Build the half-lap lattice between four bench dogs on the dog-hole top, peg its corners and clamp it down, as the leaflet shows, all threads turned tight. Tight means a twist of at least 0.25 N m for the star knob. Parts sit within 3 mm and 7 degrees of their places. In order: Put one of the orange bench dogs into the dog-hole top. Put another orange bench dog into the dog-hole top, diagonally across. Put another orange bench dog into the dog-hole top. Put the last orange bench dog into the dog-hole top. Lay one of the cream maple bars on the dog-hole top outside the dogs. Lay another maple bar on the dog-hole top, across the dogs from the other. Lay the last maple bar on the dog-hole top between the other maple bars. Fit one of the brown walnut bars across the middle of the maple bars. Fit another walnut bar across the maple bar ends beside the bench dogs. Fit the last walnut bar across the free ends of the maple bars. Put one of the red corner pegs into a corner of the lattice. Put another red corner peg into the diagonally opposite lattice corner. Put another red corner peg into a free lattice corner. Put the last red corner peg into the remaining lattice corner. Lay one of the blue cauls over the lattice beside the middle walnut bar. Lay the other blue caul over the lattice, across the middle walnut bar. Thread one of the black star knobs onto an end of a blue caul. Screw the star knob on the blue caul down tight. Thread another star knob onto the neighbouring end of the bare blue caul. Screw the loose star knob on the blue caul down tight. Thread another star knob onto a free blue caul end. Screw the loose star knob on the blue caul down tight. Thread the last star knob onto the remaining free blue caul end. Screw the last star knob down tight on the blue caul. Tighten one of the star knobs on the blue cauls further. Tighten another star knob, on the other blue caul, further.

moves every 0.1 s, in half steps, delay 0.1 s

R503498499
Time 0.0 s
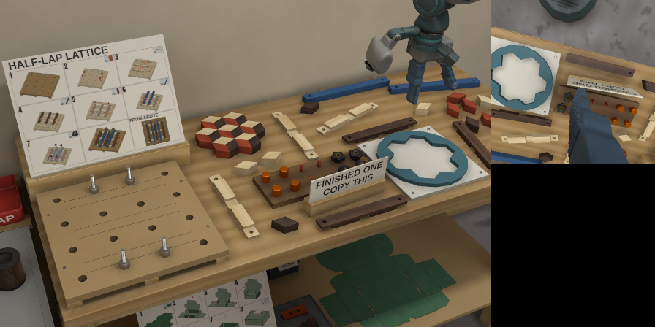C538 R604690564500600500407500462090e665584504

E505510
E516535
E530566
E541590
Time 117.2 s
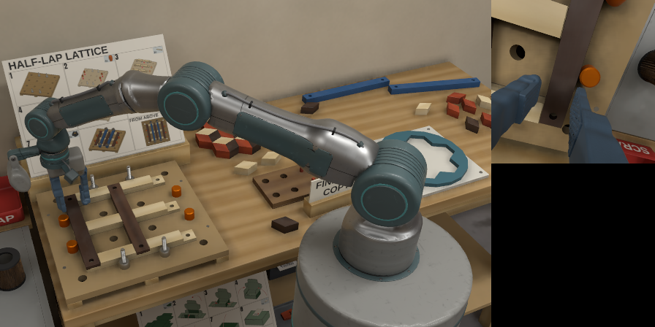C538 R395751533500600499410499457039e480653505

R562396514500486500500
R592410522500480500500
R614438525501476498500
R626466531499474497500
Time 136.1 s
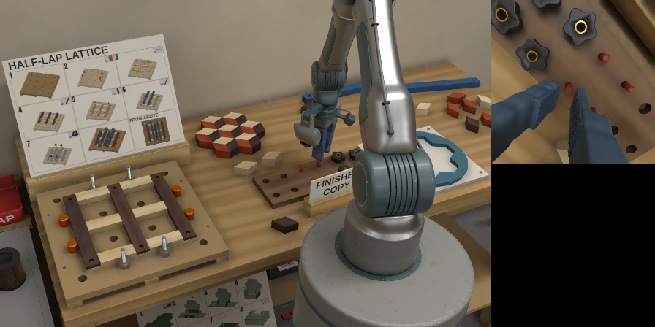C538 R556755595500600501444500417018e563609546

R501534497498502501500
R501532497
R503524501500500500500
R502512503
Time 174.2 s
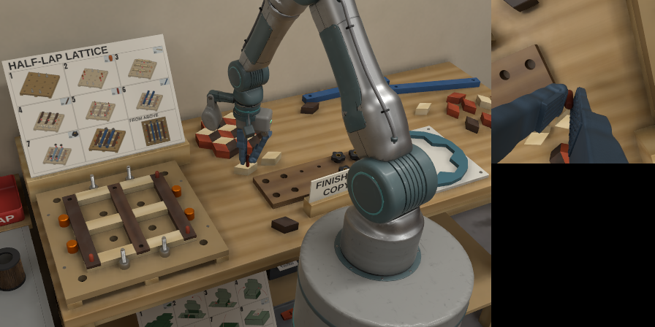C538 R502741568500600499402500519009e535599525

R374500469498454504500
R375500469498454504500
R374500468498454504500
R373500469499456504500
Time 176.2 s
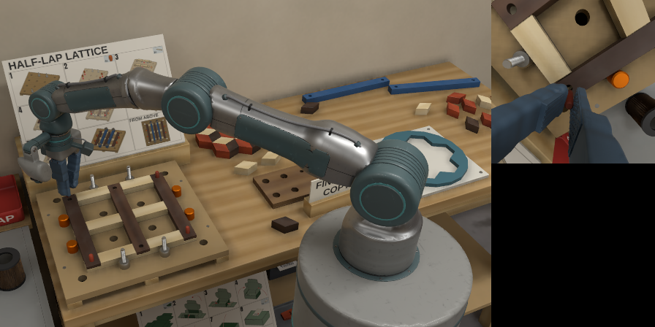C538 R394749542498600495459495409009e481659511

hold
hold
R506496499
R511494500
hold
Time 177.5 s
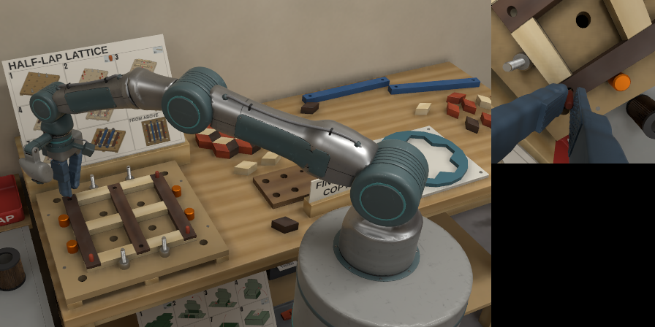C538 R395750543499600495459495409009e481660511

R505506498
R505506498
R504506498
R504506498
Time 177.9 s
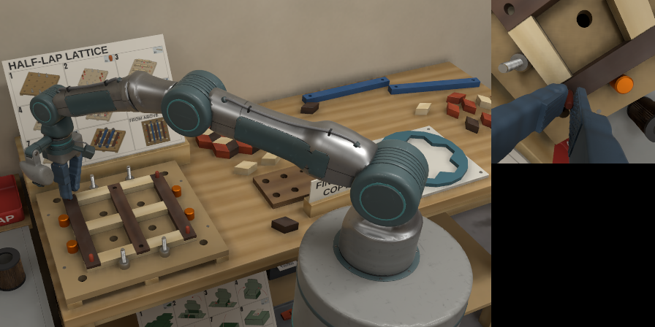C538 R395752542500600495459495409009e480661511

R504506498
R505506498
R506506499
hold
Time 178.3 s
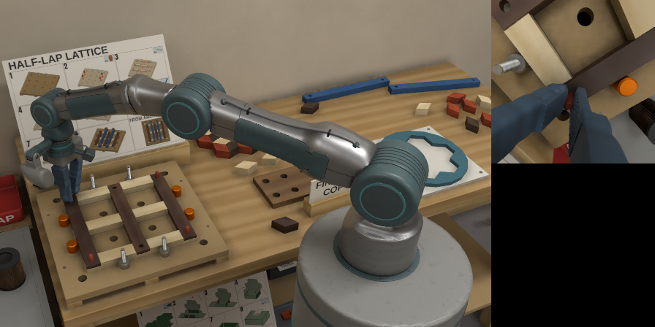C538 R395754542499600495459495409009e480663511

R504498498
hold
hold
R505496498500500500509
hold
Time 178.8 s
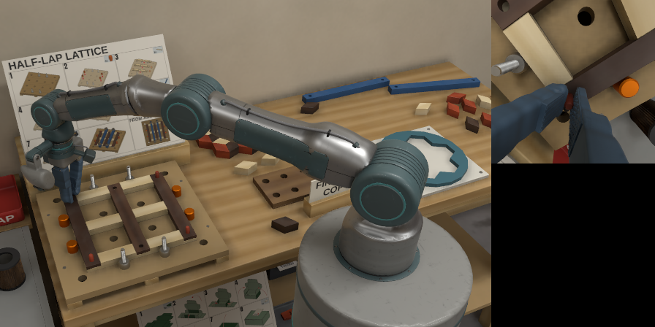C538 R395755543499600495459495409009e480663511

hold
hold
hold
R503496497
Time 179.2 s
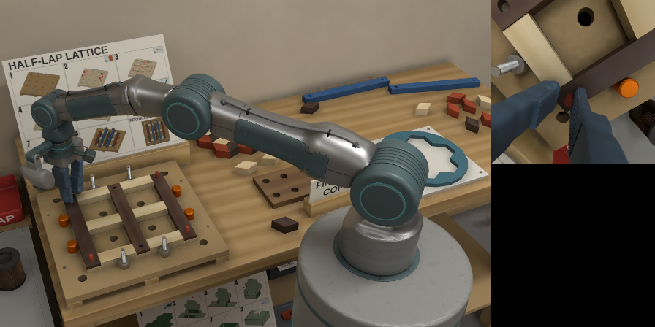C538 R395755542500600494459495409018e480663511

R502496495
hold
hold
hold
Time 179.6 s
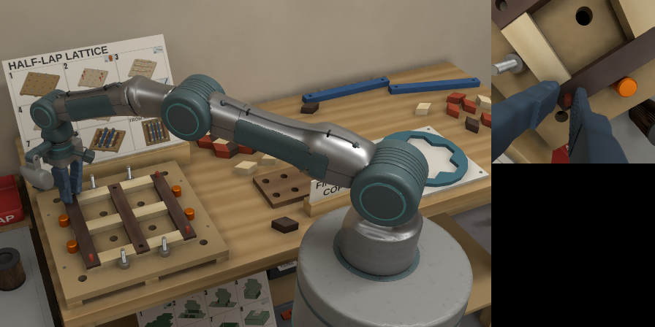C538 R395755542500600494459495409018e480664511

R504484498
R505470498
R512450501
R521438508
R552436527501494502500
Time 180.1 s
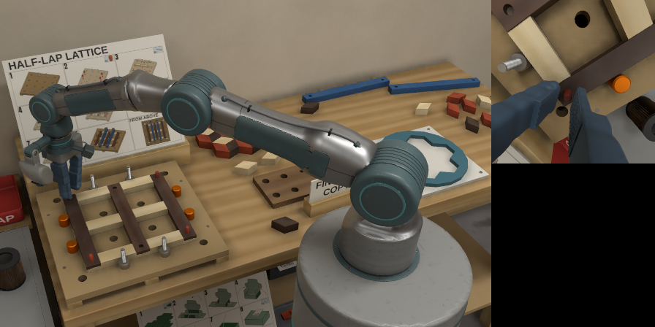C538 R395750542500600495459495409018e481659511

R585446548501490502519
R606460561500488500500
R612476565499488498500
R612488565502488499500
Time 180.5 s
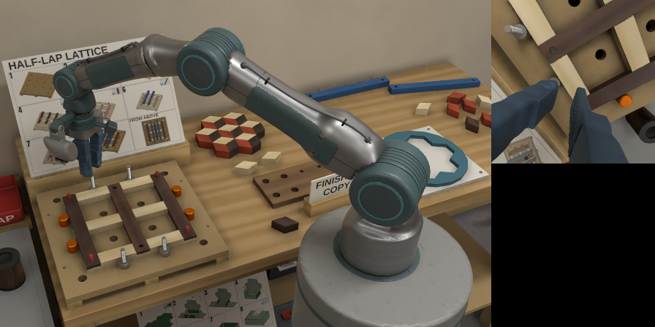C538 R410739552499600495465495406027e490637515

R614494566502488499500
R614496568502486499500
R613496571502486499500
R610496572501486498500
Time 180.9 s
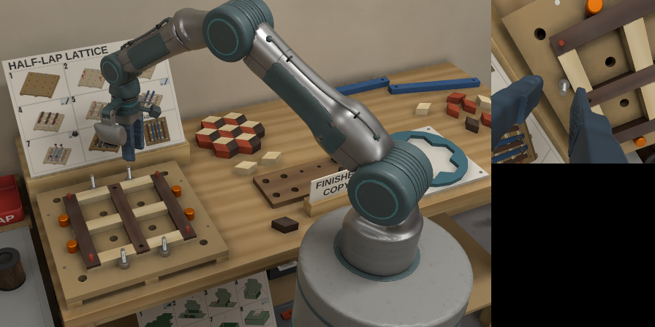C538 R434738566499600496474495403037e502624522

R610496573501488498500
R608498576502488500500
R606498578502488500500
R606496578502486498500
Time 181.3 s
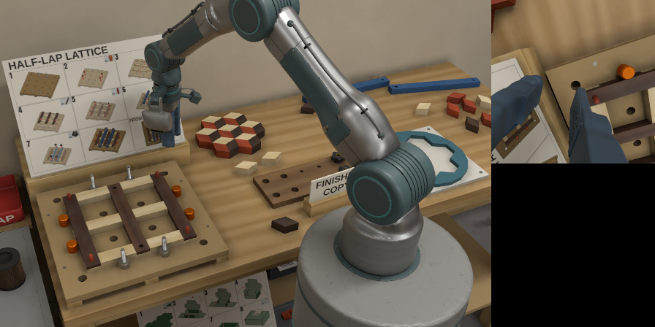C538 R457738583499600497484496401037e514618530

R604496581502486498500
R602498584502488500500
R599498584502488500500
R599496586502488500500
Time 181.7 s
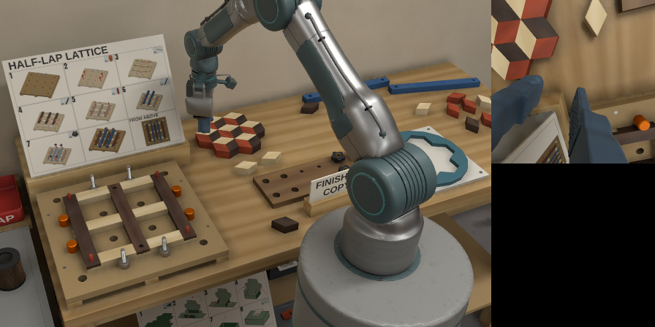C538 R479738600499600497494497400037e525618539

R597496589502486498500
R595498589502486498500
R593500589502488498500
R592498592504488500500
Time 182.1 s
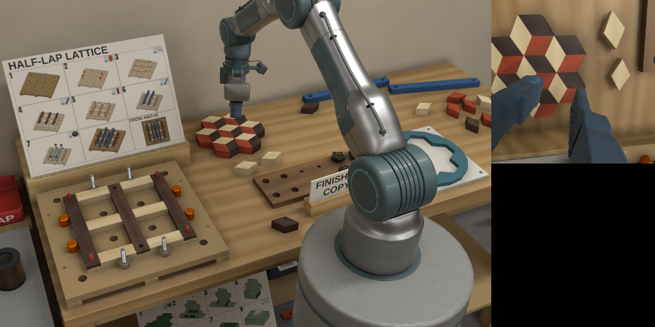C538 R500738620499600497504497400037e536622549

R590498594504488500500
R590500592502488498500
R587504590502488498500
R576512579502488498500
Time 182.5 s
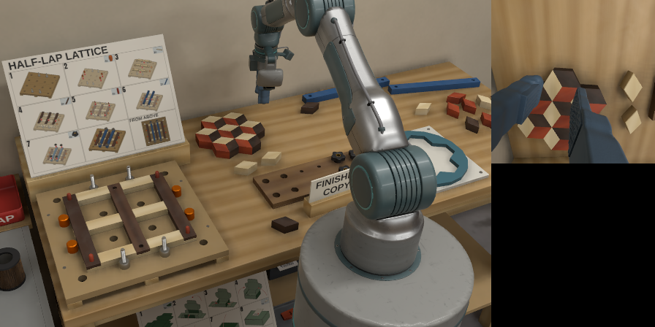C538 R519738641499600498513499401037e546633559

R561520562502490500500
R538524537
R517522518502498498500
R504510503
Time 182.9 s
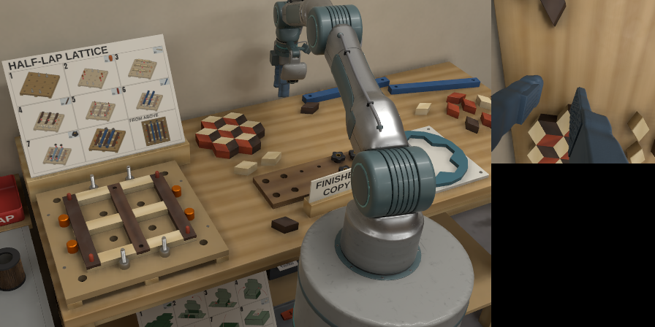C538 R533742655499600498520499402037e553647567

hold
R499496496
R499498496502500500500
hold
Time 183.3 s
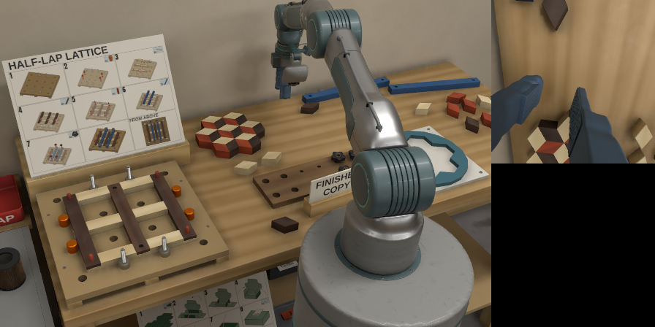C538 R533744656500600499521499402037e553649568

hold
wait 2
R497496495
R495498493
R495498493
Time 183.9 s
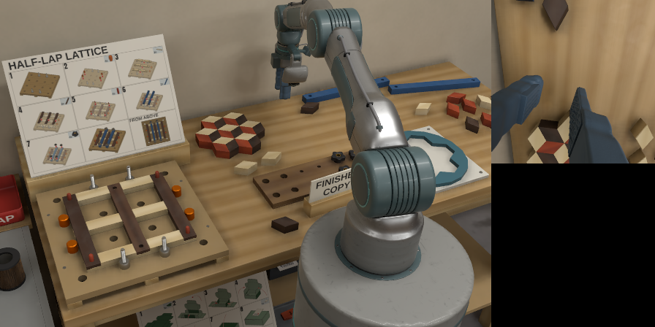C538 R533744656500600500521500402037e553648567

hold
R498496498
hold
hold
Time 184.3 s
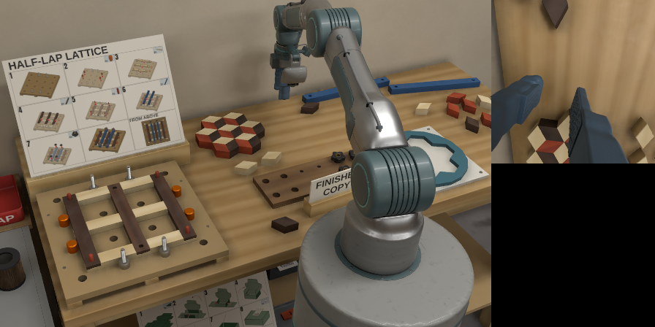C538 R533744655500600500521500402037e552648567

B500496500
B500489500
B500481500
B500473500
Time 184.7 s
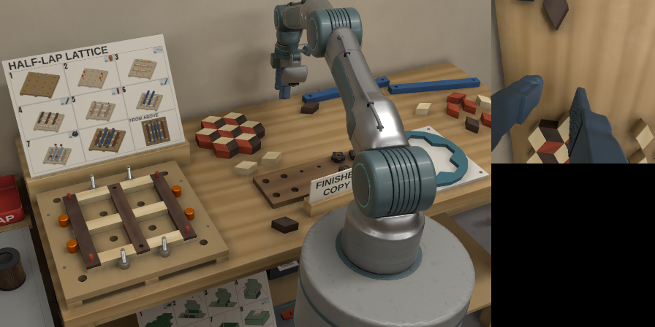C538 R533744656500600500521500402037e554648568

B500465500
B500458500
B500451499
B500445499
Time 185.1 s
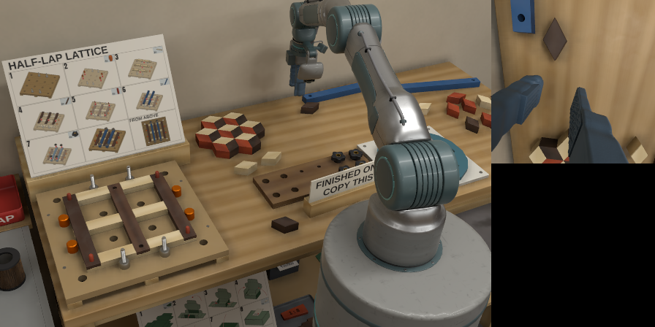C538 R547744662500600500521500402037e567648574

B500440500
B500436500
B500433499
B501430499
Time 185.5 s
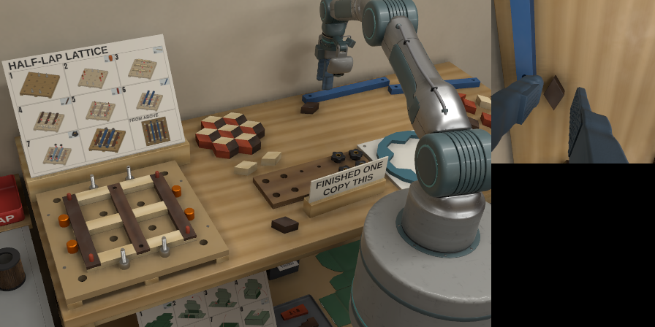C538 R570744673500600500521500402037e590648585

B501429500
B500428500
B500429500
B500431499
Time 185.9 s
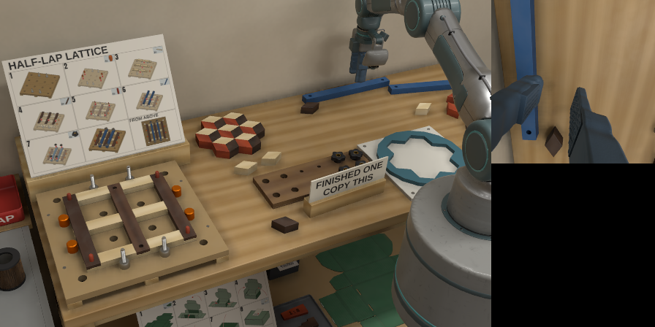C538 R598744686500600500521500402037e618648598

B500434499
B500437500
B500441500
B500447500
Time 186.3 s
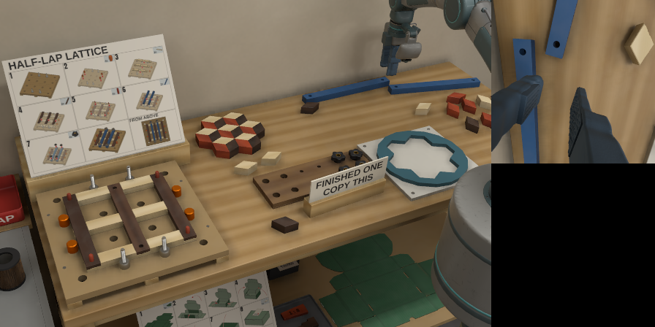C538 R625744698500600500521500402037e644648610

B500453499
B500460499
B500467500
B501475500
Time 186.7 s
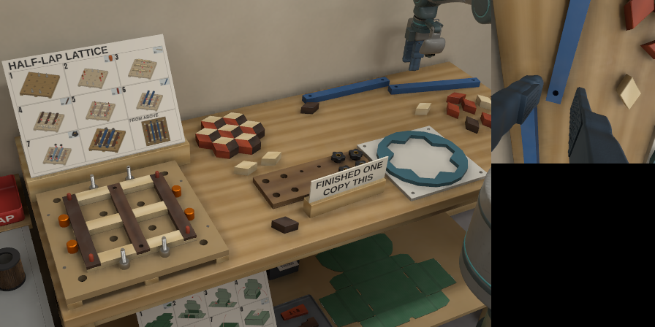C538 R644744707500600500520500402037e663648619

B501483500
B500491500
hold
hold
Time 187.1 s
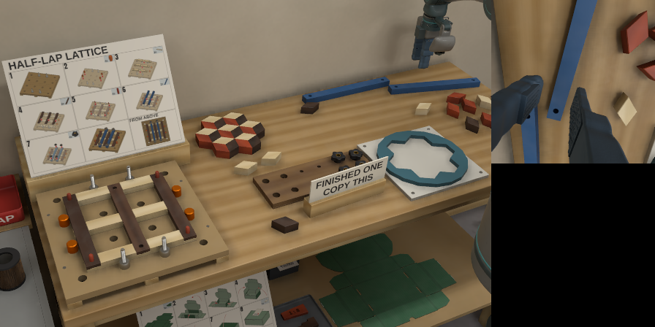C538 R651744711500600500520500402037e670648623

hold
hold
hold
hold
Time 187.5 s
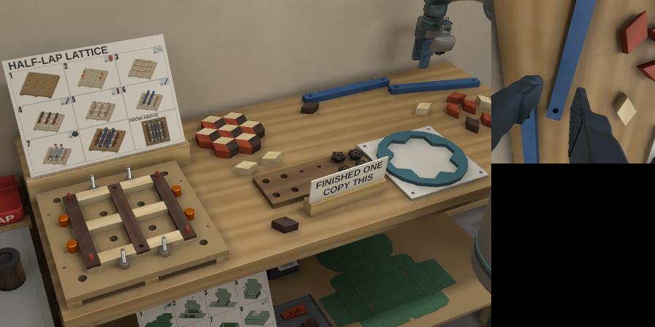C538 R651744711500600500520500402037e670648623

hold
R497514495
R493534493500498500500
R491552492
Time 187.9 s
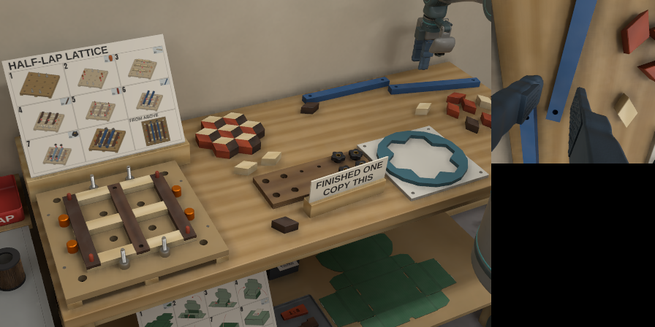C538 R651747711500600500520500402037e670649623

R490556492
R491548492502498500500
R493532494
R497514495
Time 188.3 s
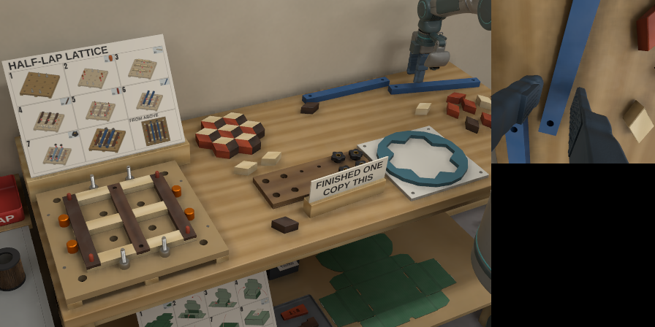C538 R649758710500600500522500402037e669655624

hold
hold
hold
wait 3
R500496498
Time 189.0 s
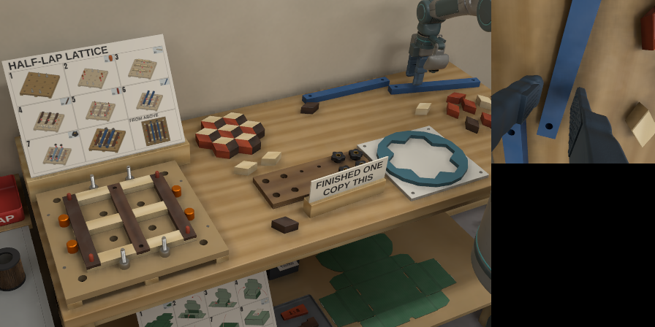C538 R649759710500600500522500402037e669656624

hold
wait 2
R501500496
R501504496
R501508496
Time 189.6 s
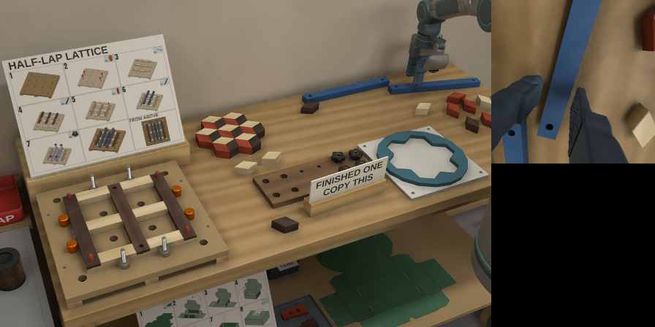C538 R649760710500600500522500402037e669656624

R499508496
R499508496500500498500
R499508496
R501510496
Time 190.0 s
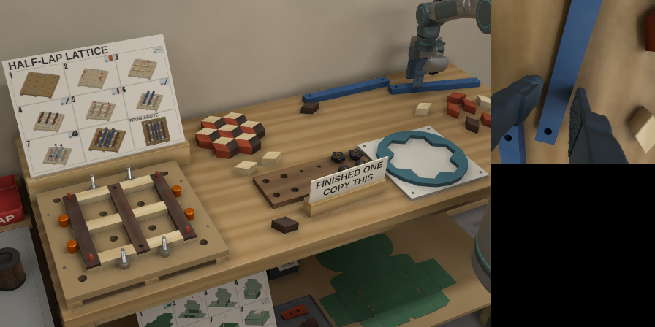C538 R649762710500600500522500402037e669658625

R500508498
R500508498
R499508496
R499508496
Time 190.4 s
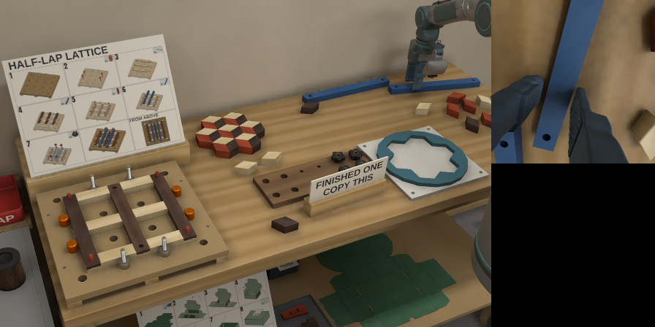C538 R649765710500600500522500402037e668660625

R499508496
R500508498
R500508500
R500508500
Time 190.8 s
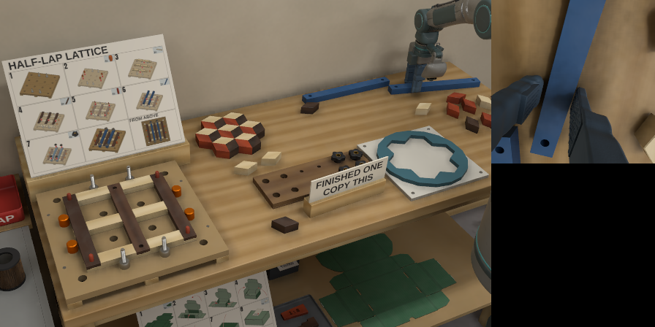C538 R649767710500600500522500402037e668662625

R498504500
R498500498
hold
R501498496500500500463
hold
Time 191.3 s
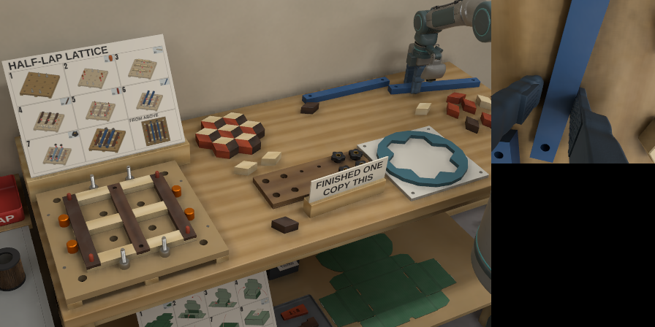C538 R649768711500600500522500402037e668664626

hold
hold
hold
hold
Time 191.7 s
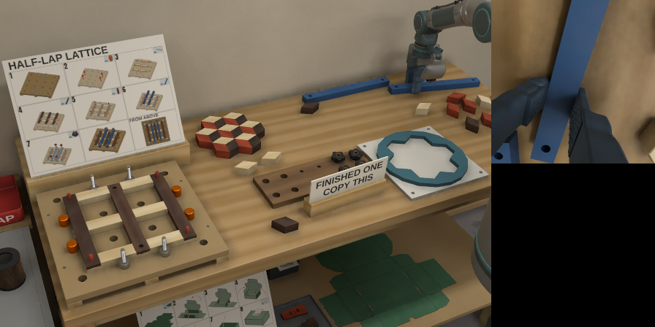C538 R649768711500600500522500402029e668664626

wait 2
R499484496
R499468496
R499442496
R497420493500498500500
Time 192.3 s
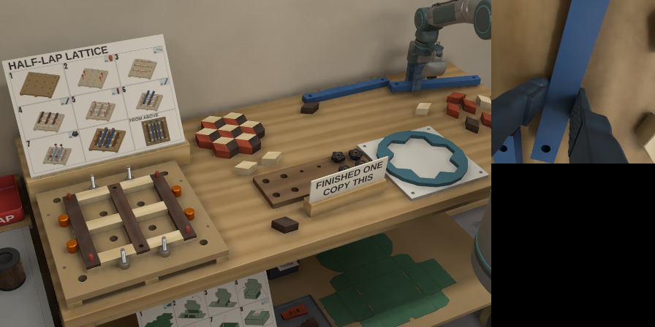C538 R649766710500600500522500402029e668662625

R482398478500494500500
R465390457500488498500
R444404433500482498500
R428430414499476498500
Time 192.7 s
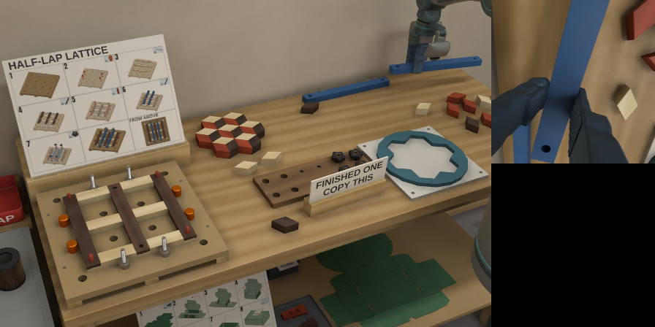C538 R645747706500600501526501404029e667644621

R419458403498472499500
R413476400498472499500
R414490397498472499500
R413494397500470500500
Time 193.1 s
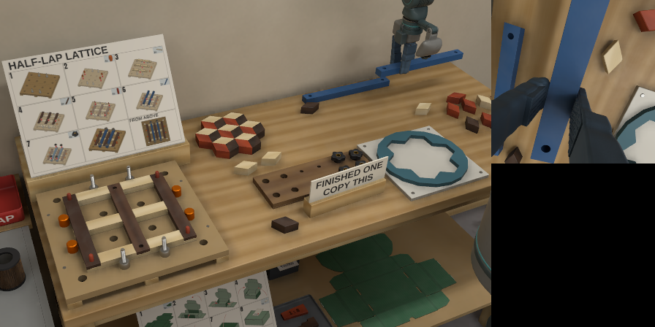C538 R626736684500600500547500412029e659626609

R414496396500470500500
R415496395498470499500
R415498396498472499500
R416498398500472500500
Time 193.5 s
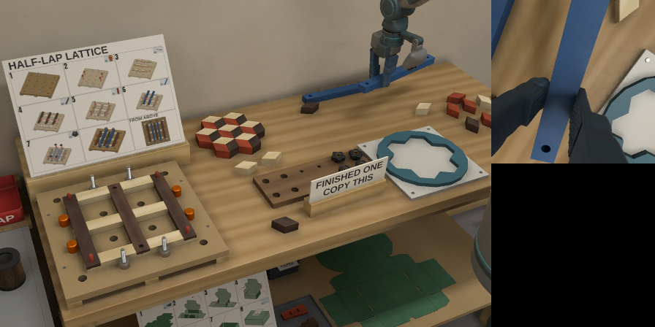C538 R608736662501600500565500424029e649617597

R416496399499470501500
R416496398499470501500
R416496398500472500500
R415496399500472500500
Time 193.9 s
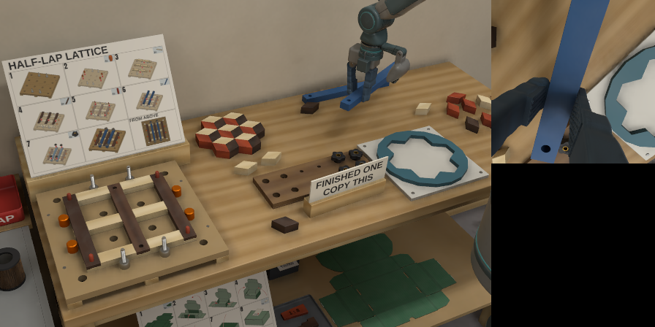C538 R589736640500600500580500440029e640612586

R416496398498472501500
R416496399498472501500
R417496400500470500500
R418496400501470502500
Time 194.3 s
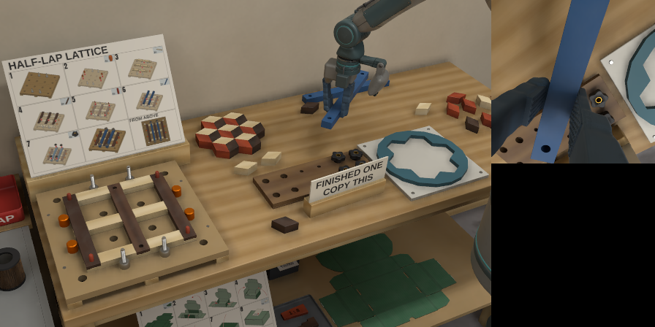C538 R571736618501600500591499459029e630611575

R417496398501472502500
R416496400499472503500
R416498399498470501500
R417496400500470500500
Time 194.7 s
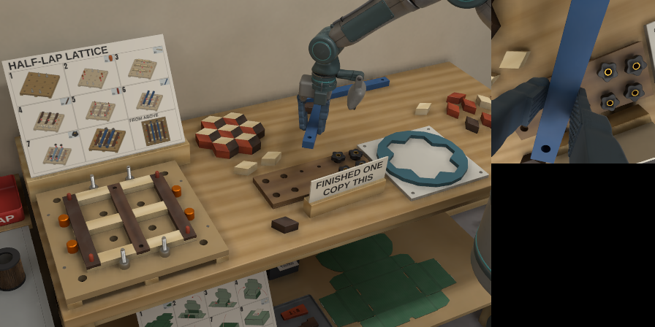C538 R552736596501600500598500480029e621613564

R418496399500472502500
R418496399500472502500
R418496399500472502500
R417496399500472502500
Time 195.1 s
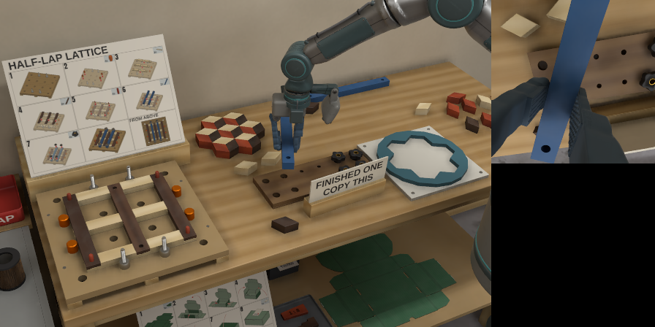C538 R534736575501600500600499502029e611619553

R416496400500470502500
R417496401500472502500
R419496400500472502500
R422496404500472502500
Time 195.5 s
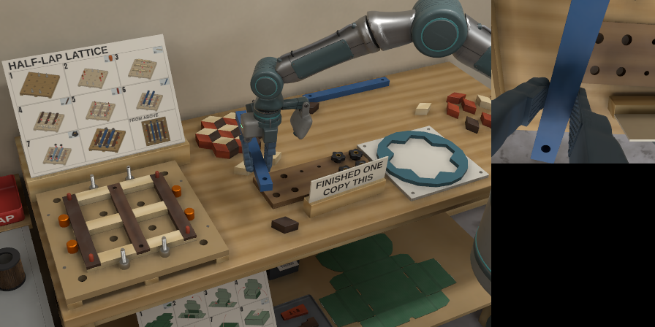C538 R515736553501600500597499523029e602630542

R433498418499476502500
R448498434499482502500
R461496451499486502500
R470494462501490503500
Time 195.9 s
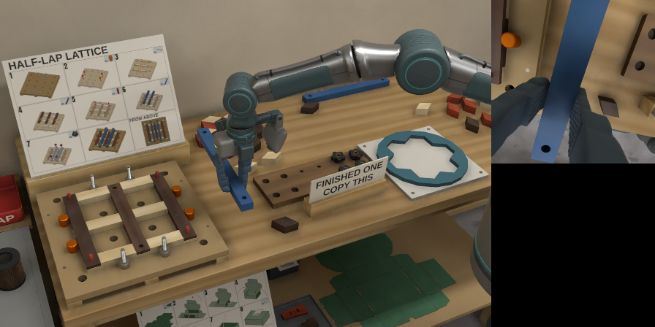C538 R501737536501600500592499539029e594646533

R486496478501494503500
hold
R504496502
hold
